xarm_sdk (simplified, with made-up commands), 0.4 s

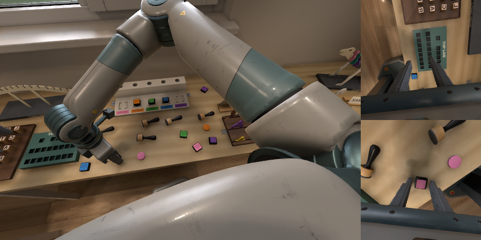R 359 160 16, 0 0 -100, -87 -50 0, 47. L 442 401 186, 0 -1 -100, 98 -17 0, 50. Base. Camera 119 -21 547, 49 -19 -85, -35 -94 0
right.set_servo_cartesian([359.2, 160.1, 15.6, -179.8, 0.1, -60.0])
right.set_gripper_position(315)
left.set_servo_cartesian([441.7, 401.0, 186.2, 180.0, 0.4, 80.0])
left.set_gripper_position(332)
base.move(0.0, 0.0, 0.0)

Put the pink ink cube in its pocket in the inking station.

right.set_servo_cartesian([360.2, 160.0, 20.8, -179.9, 0.0, -60.5])
right.set_gripper_position(180)
left.set_servo_cartesian([441.8, 401.0, 186.0, 180.0, 0.3, 80.0])
